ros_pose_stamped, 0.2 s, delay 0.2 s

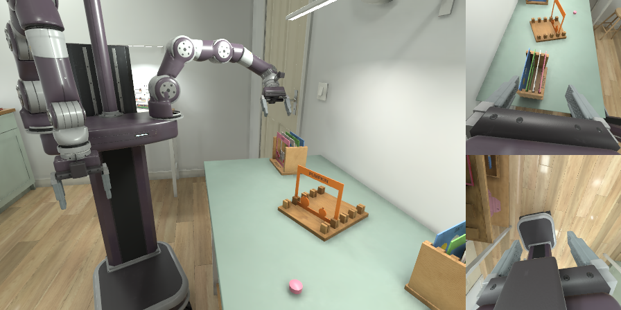R 328 -119 879, 0 0 -100, 0 -100 0, 94. L 217 630 1024, 65 -25 -71, -37 -93 -1, 94. Base. Camera 1014 -74 1212, -80 48 -35, 51 86 0
right_pose: {position: {x: 0.3276, y: -0.1191, z: 0.8791}, orientation: {x: 1.000, y: 0.000, z: -0.001, w: 0.001}}
right_gripper: {position: 0.0940}
left_pose: {position: {x: 0.2169, y: 0.6303, z: 1.0240}, orientation: {x: 0.909, y: -0.176, z: 0.372, w: 0.067}}
left_gripper: {position: 0.0940}
base: {forward: 0.0000, left: 0.0000, turn_left: 0.000}

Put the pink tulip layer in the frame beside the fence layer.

right_pose: {position: {x: 0.3278, y: -0.1193, z: 0.8790}, orientation: {x: 1.000, y: 0.000, z: -0.001, w: 0.000}}
left_pose: {position: {x: 0.2032, y: 0.6358, z: 1.0299}, orientation: {x: 0.909, y: -0.177, z: 0.371, w: 0.068}}
base: {forward: -0.0002, left: 0.0001, turn_left: 0.000}
